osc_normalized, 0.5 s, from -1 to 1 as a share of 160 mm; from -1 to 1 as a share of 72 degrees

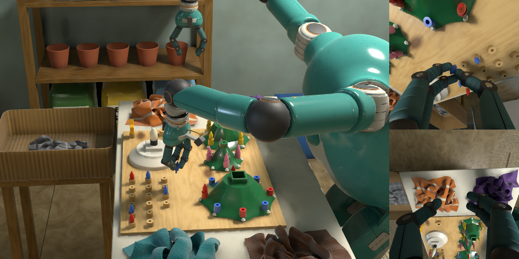R 462 -443 964, 0 0 -100, -100 -1 0, 47, tips 0 -32 145, 12 32 147, -12 31 147. L 545 114 851, 3 -19 -98, 64 76 -12, 0, tips 0 8 144, 12 -12 147, -12 1 142. Base. Camera 631 1543 1714, -9 -88 -47, -100 9 1

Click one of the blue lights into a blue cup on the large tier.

[0.000, 0.000, 0.000, 0.000, 0.000, 0.000, 0.26, 0.000, 0.000, 0.000, 0.000, 0.000, 0.000, 0.000, 0.000, 0.000, -0.526, 0.008, 0.010, -0.035, 0.072, -0.104, 1.00, 0.000, 0.007, 0.003, 0.000, 0.009, -0.008, 0.000, 0.000, 0.000, 0.000, 0.000, 0.000]
